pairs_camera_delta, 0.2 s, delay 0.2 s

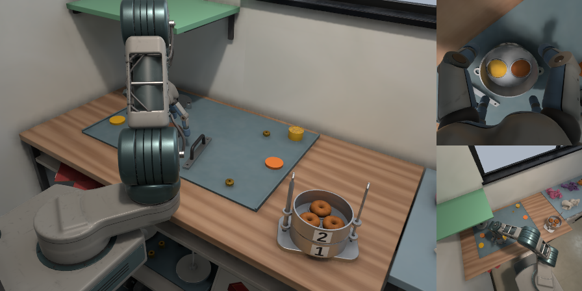R -178 -60 1174, -2 83 56, 33 -52 79, 150, tips 0 -85 158, 84 0 158, 0 84 158, -84 0 158. Base. Camera 667, 2 -84 -55

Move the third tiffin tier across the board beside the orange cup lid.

position x=+0 y=+27 z=+18 rotation rx=-0.4 ry=-0.1 rz=+0.1 grip=+1 thumb thumb_x=+0 thumb_y=+0 thumb_z=+0 index index_x=+1 index_y=+0 index_z=+0 middle middle_x=+0 middle_y=+1 middle_z=+0 ring ring_x=-1 ring_y=+0 ring_z=+0
